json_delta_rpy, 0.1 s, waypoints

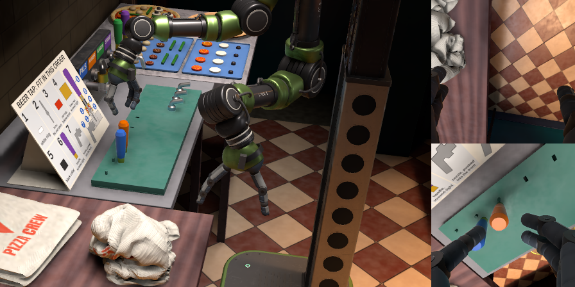R 562 75 147, 0 -1 -100, -52 -86 1, 42, tips 0 -30 146, 12 29 147, -12 29 147. L 183 517 166, 10 17 -98, -100 -1 -10, 126, tips 0 75 145, 12 -74 147, -12 -74 147. Base. Camera 107 1697 994, 9 -86 -50, -99 -14 6

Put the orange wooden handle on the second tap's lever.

{"right": {"position": {"x": -4.3, "y": 12.1, "z": -17.2}, "rotation": {"roll": 0.8, "pitch": -0.4, "yaw": 0.9}, "grip": 0.34, "thumb": {"thumb_x": 0.0, "thumb_y": -0.2, "thumb_z": 0.0}, "index": {"index_x": 0.0, "index_y": 0.2, "index_z": 0.0}, "middle": {"middle_x": 0.0, "middle_y": 0.1, "middle_z": -0.1}}, "left": {"position": {"x": -0.1, "y": -1.0, "z": 0.7}, "rotation": {"roll": -0.5, "pitch": 0.3, "yaw": 0.0}}}
